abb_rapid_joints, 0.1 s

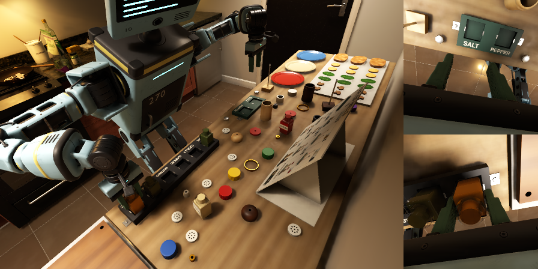R joints 125 90 -104 131 -93 86 42, 342 -407 912, 0 1 -100, -2 -100 -1, 44. L joints 147 84 -101 130 -75 102 47, 344 378 1040, 1 0 -100, -2 -100 0, 55. Torso joints 412. Base. Camera 805 -542 1479, -53 56 -64, 78 62 -10
T_ROB_R: MoveAbsJ [124.8,90.2,-103.5,130.7,-92.8,86.2,41.8], vmax, fine, tool0;
T_ROB_R: g_MoveTo 43.6;
T_ROB_L: MoveAbsJ [147.0,84.0,-101.1,130.3,-75.1,102.1,46.5], vmax, fine, tool0;
T_ROB_L: g_MoveTo 54.5;
Set_torso [412.0];
Set_base [0.0,0.0,0.0];

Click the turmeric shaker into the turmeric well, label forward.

T_ROB_R: MoveAbsJ [124.3,90.5,-103.8,131.3,-93.8,85.3,42.0], vmax, fine, tool0;
T_ROB_R: g_MoveTo 35.4;
Set_base [-0.1,0.0,0.0];
